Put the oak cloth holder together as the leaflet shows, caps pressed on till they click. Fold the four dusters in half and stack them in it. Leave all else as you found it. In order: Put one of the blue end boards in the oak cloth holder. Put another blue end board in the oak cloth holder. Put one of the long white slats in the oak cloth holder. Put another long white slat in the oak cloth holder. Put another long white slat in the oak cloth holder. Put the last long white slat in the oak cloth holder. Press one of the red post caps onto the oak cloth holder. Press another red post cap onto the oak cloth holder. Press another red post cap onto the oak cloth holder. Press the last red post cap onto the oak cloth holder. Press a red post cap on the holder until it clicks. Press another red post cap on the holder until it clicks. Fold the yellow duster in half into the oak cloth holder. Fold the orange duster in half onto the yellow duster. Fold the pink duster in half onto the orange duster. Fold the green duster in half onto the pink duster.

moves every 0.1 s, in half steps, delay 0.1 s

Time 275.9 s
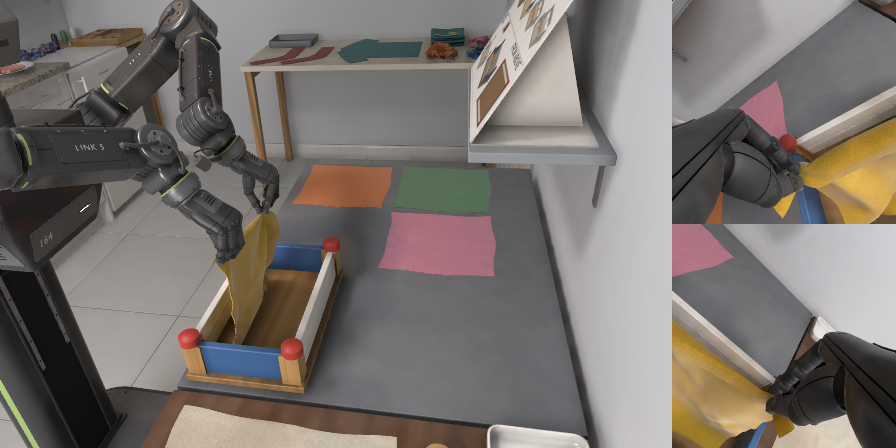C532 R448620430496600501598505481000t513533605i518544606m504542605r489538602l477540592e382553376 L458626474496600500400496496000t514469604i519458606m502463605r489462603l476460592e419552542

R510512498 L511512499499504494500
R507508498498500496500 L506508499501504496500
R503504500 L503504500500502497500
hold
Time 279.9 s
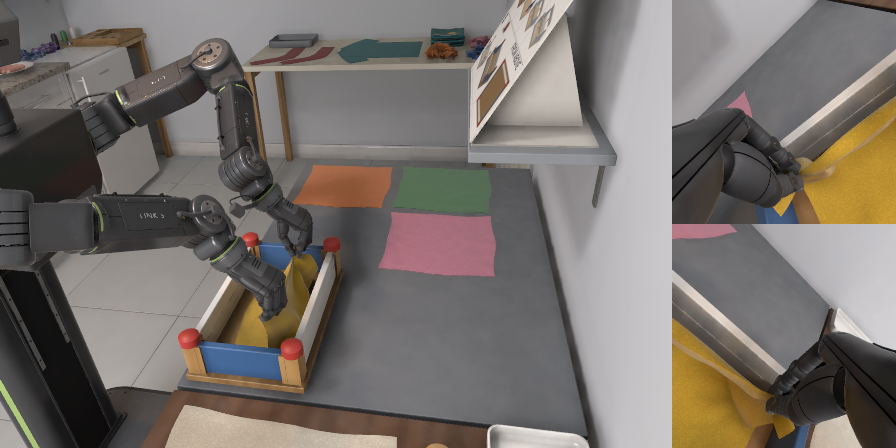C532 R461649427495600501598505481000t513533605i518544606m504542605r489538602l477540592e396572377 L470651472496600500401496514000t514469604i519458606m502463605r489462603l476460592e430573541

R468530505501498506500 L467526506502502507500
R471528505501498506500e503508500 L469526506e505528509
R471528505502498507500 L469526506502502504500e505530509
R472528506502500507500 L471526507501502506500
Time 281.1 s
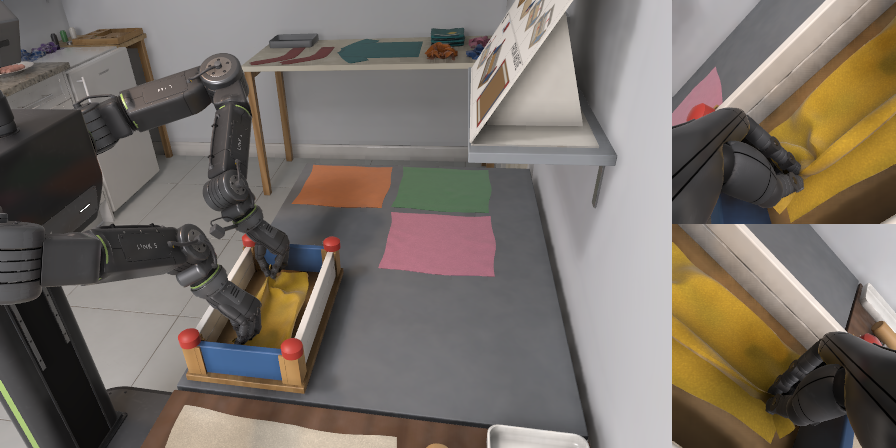C532 R447665429486599502598514483000t513533605i518544606m504542605r489538602l477540592e397581374 L455665474487599502402486517000t514469604i519458606m502463605r489462603l476460592e432582544

R486514502500500503500 L485512503
R489510501 L488508503502500501500
R492506501 L492506504
hold
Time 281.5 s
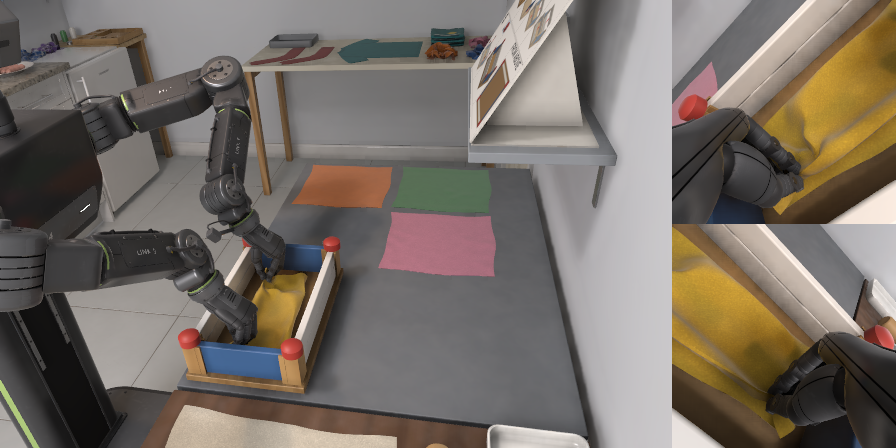C532 R445667430485599503597516483000t513533605i518544606m504542605r489538602l477540592e397583374 L453667475486599503402485517000t514469604i519458606m502463605r489462603l476460592e432583544

L497500500
hold
hold
hold
R506492499 L506492499
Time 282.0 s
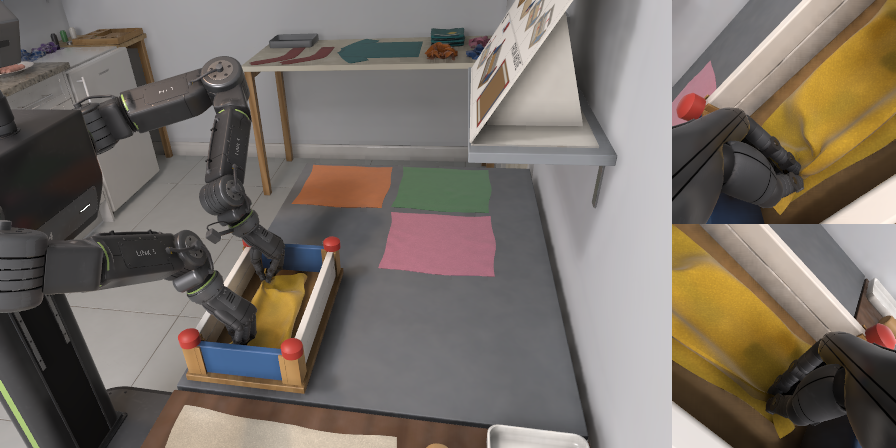C532 R445667430485599503597516483000t513533605i518544606m504542605r489538602l477540592e397583374 L453668475485599503403485517000t514469604i519458606m502463605r489462603l476460592e432583544

R512482497500500497500 L512486497498500499500
R524470496499500494500 L524476496498502496500
R531462494499502494500 L532468495499502494500
R536456493499502494500 L536462493498502493500e497480497
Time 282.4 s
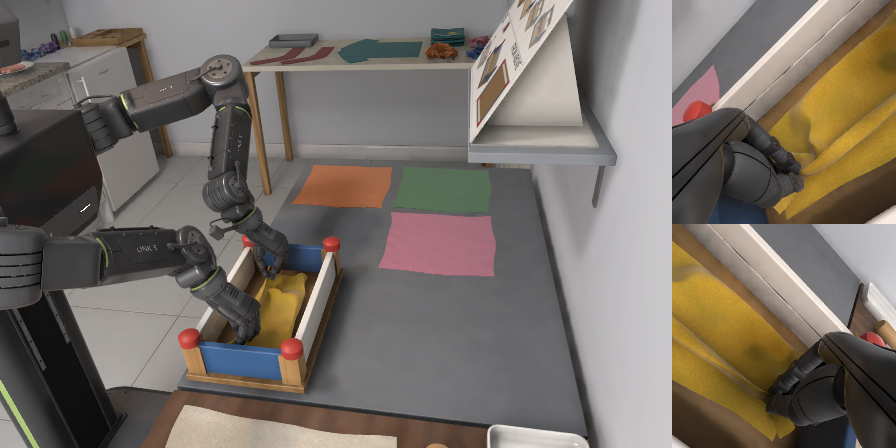C532 R448664429486599502598514483000t513533605i518544606m504542605r489538602l477540592e396582374 L456665474486599502402486517000t514469604i519458606m502463605r489462603l476460592e432582544

R539456493499502494500 L538462494498502493500e497480495
R539454493499500492500 L539462493498502493500
R539456493499502492500 L539462493499502494500
R537458492499502492500 L539464493499502494500
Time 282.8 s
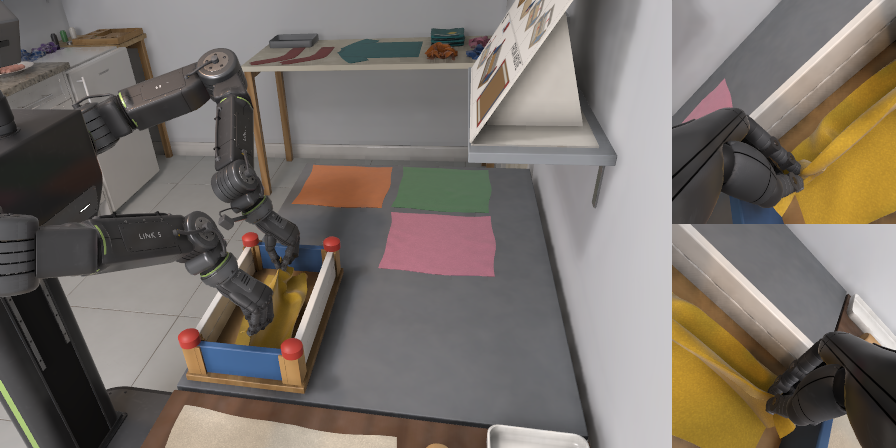C532 R454657428490599502598511482000t513533605i518544606m504542605r489538602l477540592e396579375 L462659473490599502402490518000t514469604i519458606m502463605r489462603l476460592e431579544

R539458493498502493500e502482510 L538464494498500493500
R540462491499500492500e502484510 L539468493499500492500
R540466491498500490500 L539472493499500492500
R540468491498500490500 L540476491498502490500
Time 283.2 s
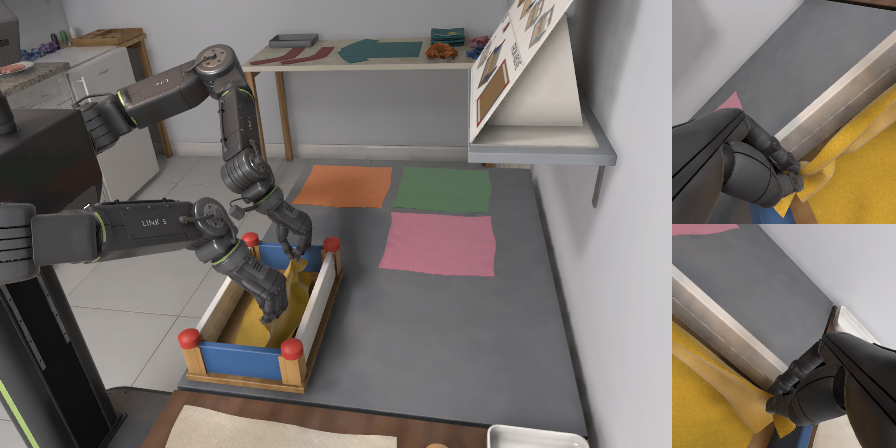C532 R463649426495600501598505481000t513533605i518544606m504542605r489538602l477540592e396576376 L471652471494600501402494519000t514469604i519458606m502463605r489462603l476460592e431577543

R540470491498502490500 L540478491498502490500
R531484494 L533486494
R518500497 L527496496499500494500
R500516500500500497500 L514508498
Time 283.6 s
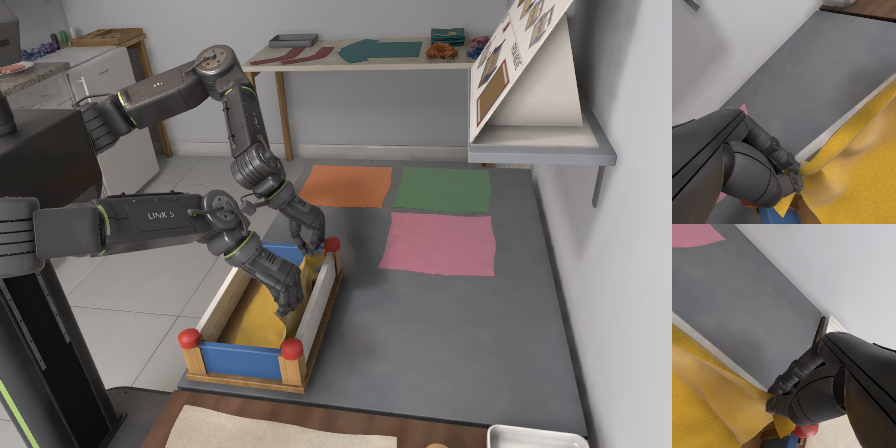C532 R470645425499600500598501480000t513533605i518544606m504542605r489538602l477540592e397575378 L478649470498600500402498520000t514469604i519458606m502463605r489462603l476460592e431576542

R482524503499500494500 L501516498498500496500
R471530505499502494500 L486522502498502496500e503508497
R467530506499502494500 L476524504499502494500
R465530505498502496500e499510494 L469526506499502494500
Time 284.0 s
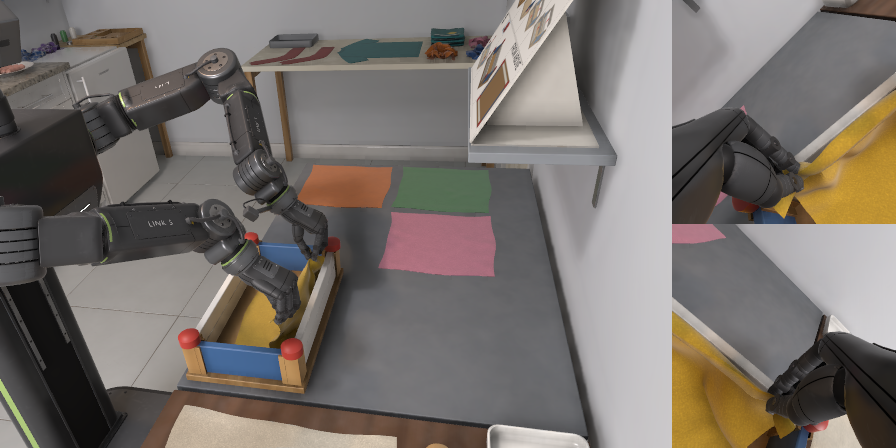C532 R467650426502600500598498480000t513533605i518544606m504542605r489538602l477540592e397577377 L478652470501600499402501520000t514469604i519458606m502463605r489462603l476460592e432578541

R465528505498502496500e501508498 L469526506499502494500
R467528506500502497500 L468526508
R467528506500502497500 L468526508500502497500
R469528506500502497500 L469524506498504496500
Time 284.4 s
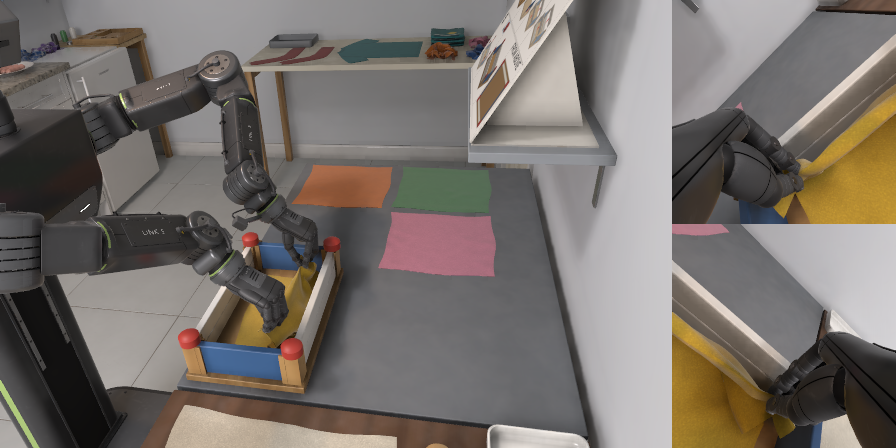C532 R462655427504600499598495479000t513533605i518544606m504542605r489538602l477540592e397579376 L473657471504600499402504521000t514469604i519458606m502463605r489462603l476460592e432580542

R469526506500502497500 L469522506
R469524506500502497500 L469520506500502497500
R468524505 L469520506500502497500
R468524505498502499500 L469520506500502497500
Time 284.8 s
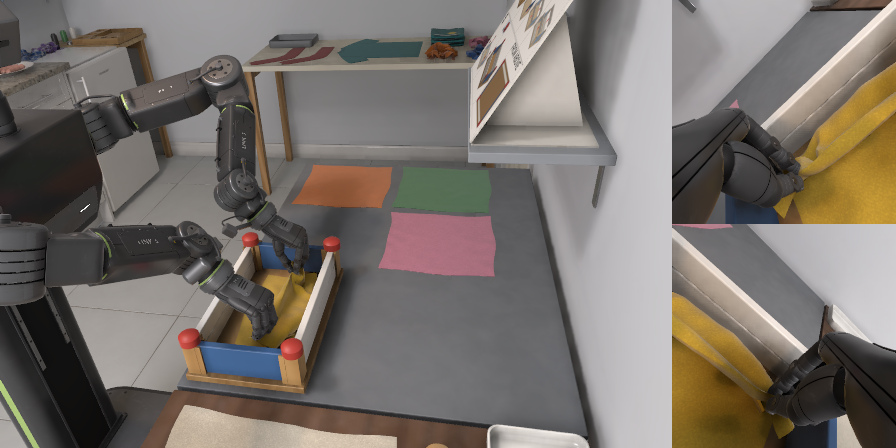C532 R456660428506600499597494477000t513533605i518544606m504542605r489538602l477540592e397582375 L468661472506600498403506523000t514469604i519458606m502463605r489462603l476460592e432583544

R471524505498502499500 L469520506500502497500
R473522504500502497500e505510504 L472518506500502497500
R476520504500502497500e505510504 L476514504
R482514503 L482510503
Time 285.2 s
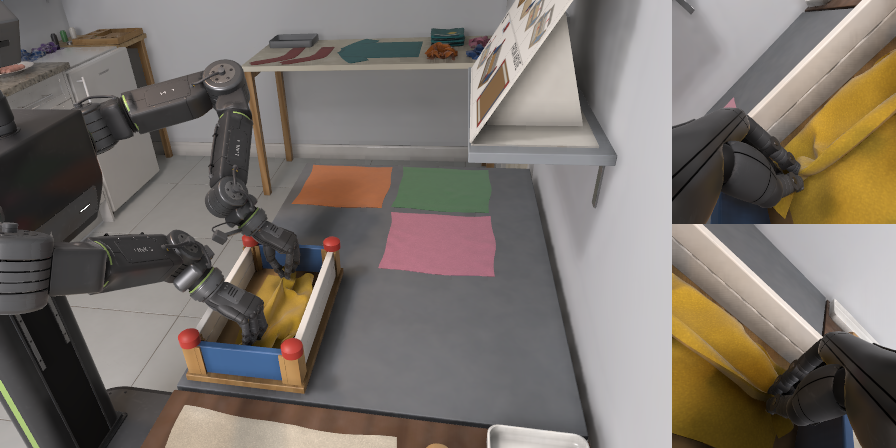C532 R452665428508600498597492476000t513533605i518544606m504542605r489538602l477540592e398585375 L463665473508600498403508524000t514469604i519458606m502463605r489462603l476460592e432586546

R486510504 L488508503500502500500
R492504501
hold
hold
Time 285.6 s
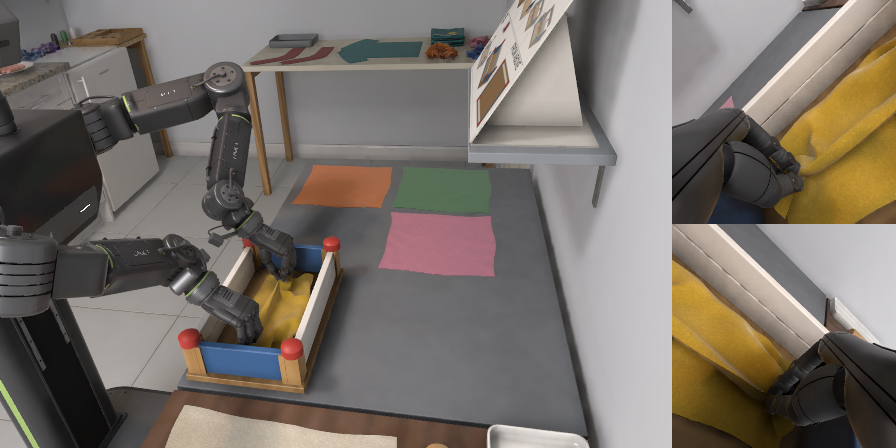C532 R450666429508600498597492476000t513533605i518544606m504542605r489538602l477540592e398586375 L461666473508600497404508525000t514469604i519458606m502463605r489462603l476460592e432587546

L497498500
Le501494496
hold
R497500500
hold
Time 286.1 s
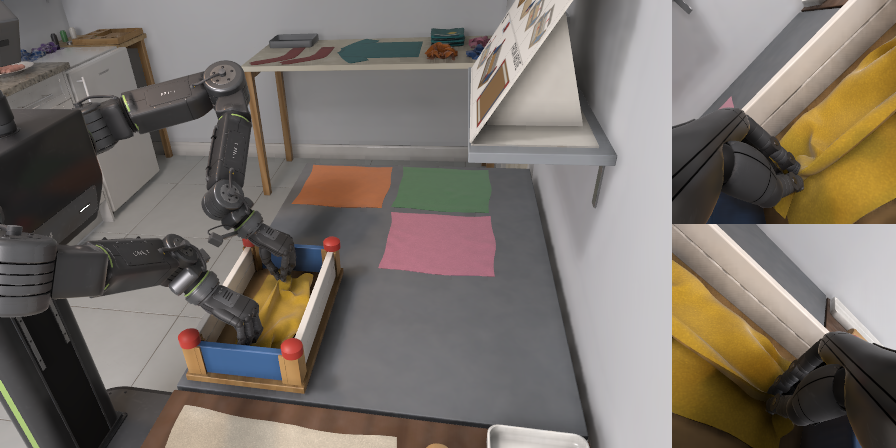C532 R450666429508600498597492476000t513533605i518544606m504542605r489538602l477540592e398586375 L461666473508600497404508525000t514469604i519458606m502463605r489462603l476460592e432586546

R500498500 L499498502
R503490500 L503490500
R508480499500500503500 L508482499502498501500
R515468497 L514470498502496504500
R522458495501498506500 L518460497502496507500
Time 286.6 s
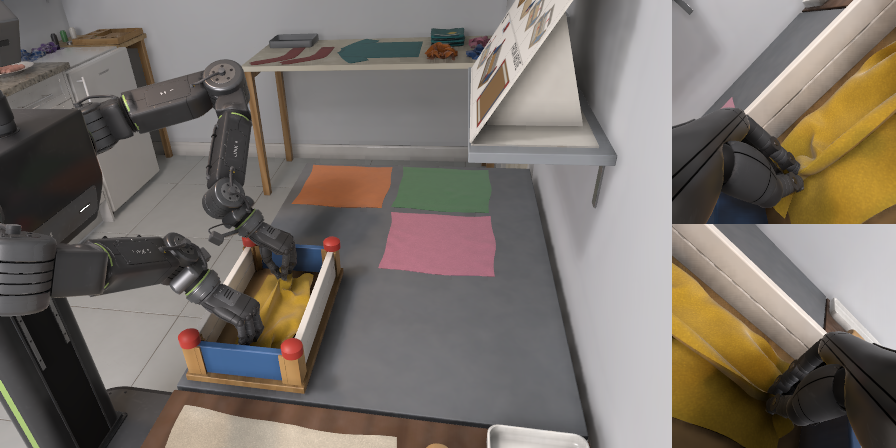C532 R450665429508600498597492476000t513533605i518544606m504542605r489538602l477540592e398585375 L462665473508600498403508525000t514469604i519458606m502463605r489462603l476460592e432585546

R525450494502496507500 L521454496502496507500
R525450494502496507500 L524454496502496507500e495466493
R525450494502498507500 L525454494502496507500e495468493
R528450494501498506500 L527456496e496472489
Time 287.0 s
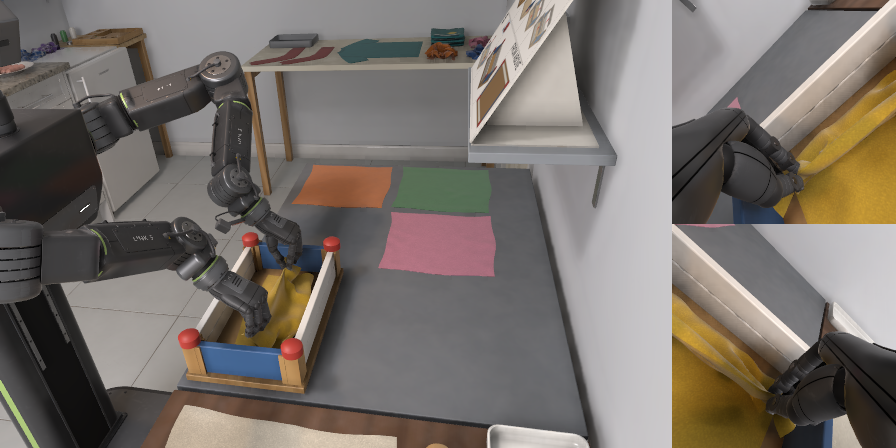C532 R455657428504600499597496477000t513533605i518544606m504542605r489538602l477540592e396580374 L466658472503600499403503522000t514469604i519458606m502463605r489462603l476460592e431580545

R531456494501498506500 L531462494502498504500
R535460492e501478511 L533470494
R537468492 L536474493
R540470491500498500500 L539476493
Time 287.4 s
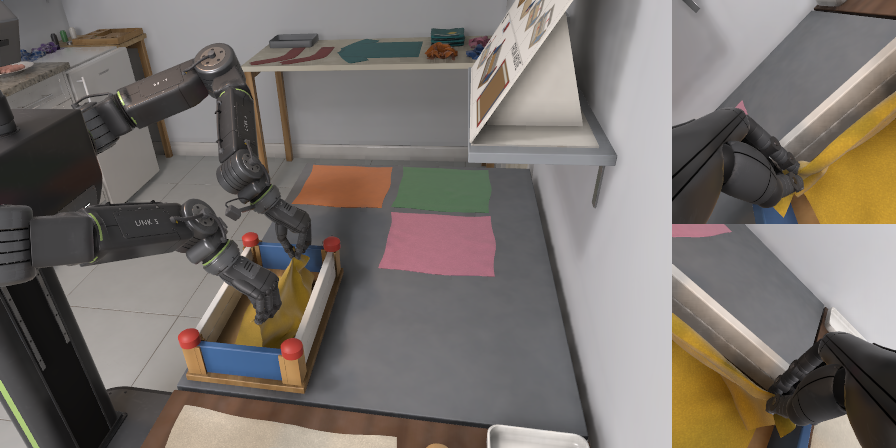C532 R460649427500600500598500478000t513533605i518544606m504542605r489538602l477540592e396576375 L471651471500600500402500521000t514469604i519458606m502463605r489462603l476460592e431576544

R540472491 L539478493498498499500
R539474493 L539482493
R536482493 L532490495
R532492492 L525500497
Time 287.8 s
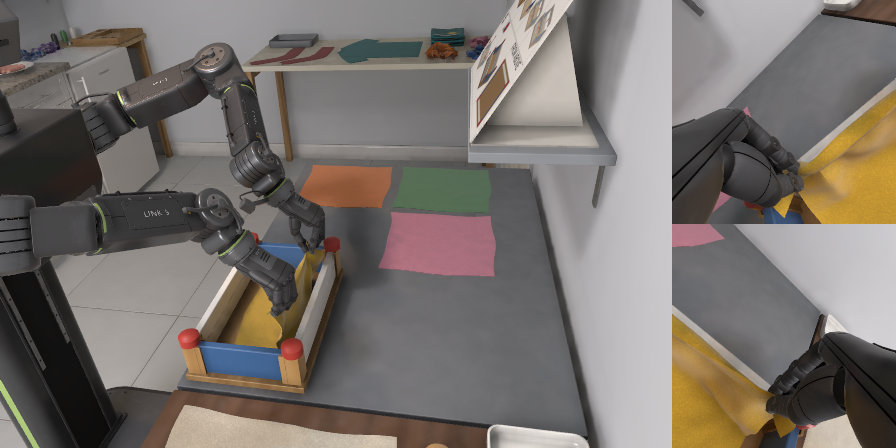C532 R468644425499600500598501479000t513533605i518544606m504542605r489538602l477540592e397574377 L478647470500600500402500520000t514469604i519458606m502463605r489462603l476460592e431575541

R525504494 L520508498
R519510495 L515512497
R517512495 L512512497
R514510496 L512510497
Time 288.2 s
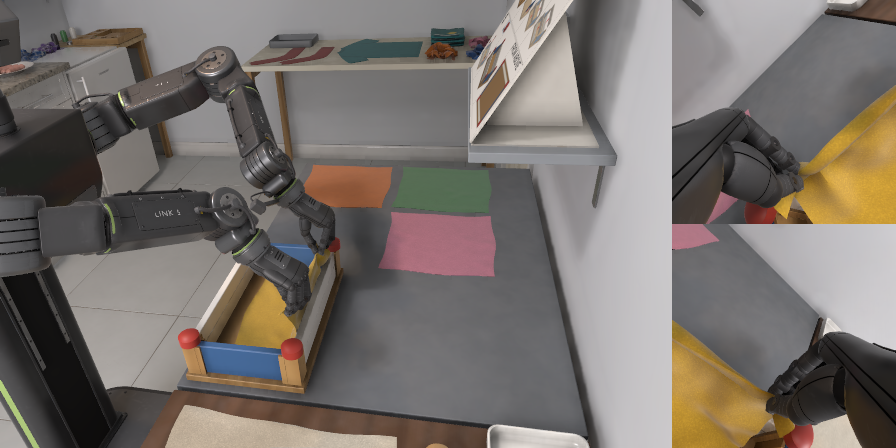C532 R473644424499600500598501479000t513533605i518544606m504542605r489538602l477540592e398576379 L483648469500600500402500520000t514469604i519458606m502463605r489462603l476460592e432577540

R510506498 L508508499
R506504499 L506504499
hold
hold
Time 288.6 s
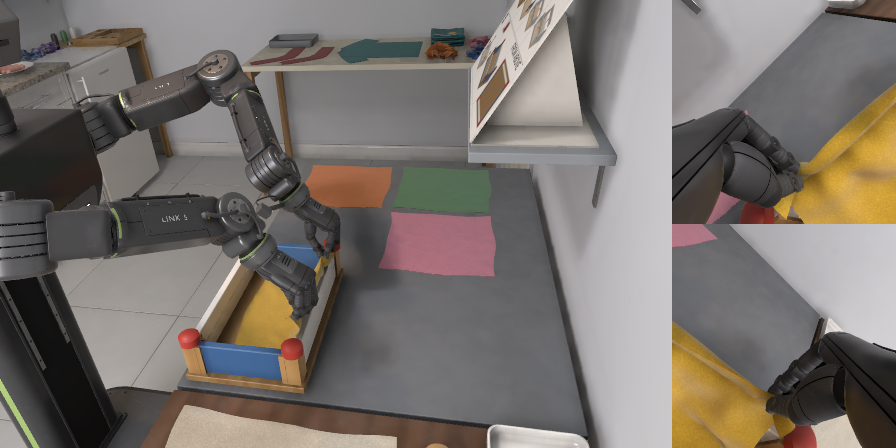C532 R476646424500600500598500479000t513533605i518544606m504542605r489538602l477540592e399577380 L485650468500600500402500520000t514469604i519458606m502463605r489462603l476460592e433579538

hold
R494502501500498497500 L494502501500500497500
R492504501499498494500e498498499 L490504502499500494500e500498497
R489506501499498492500 L486508504500498490500
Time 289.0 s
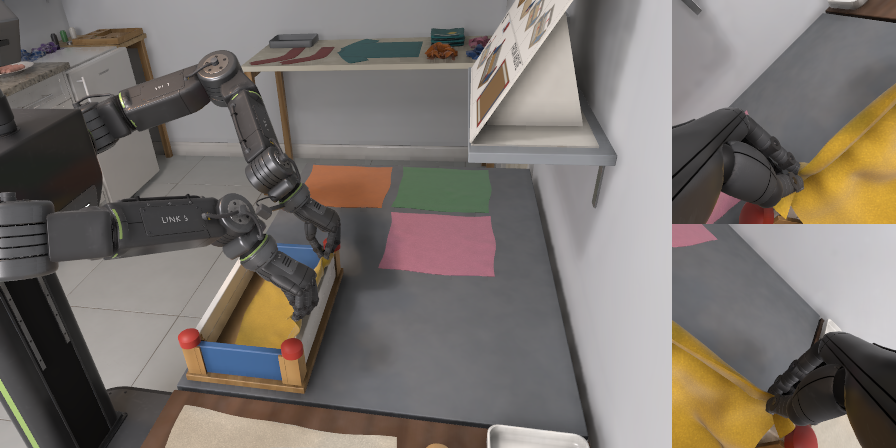C532 R476646424500600500598500479000t513533605i518544606m504542605r489538602l477540592e399577380 L485650468501600499402501520000t514469604i519458606m502463605r489462603l476460592e433579538

R486508502499498489500 L483508505499498489500
R484510500497498488500 L481512505499498489500
R483510502497498488500 L482512503498500486500
R485512503497498485500 L483514505498498486500
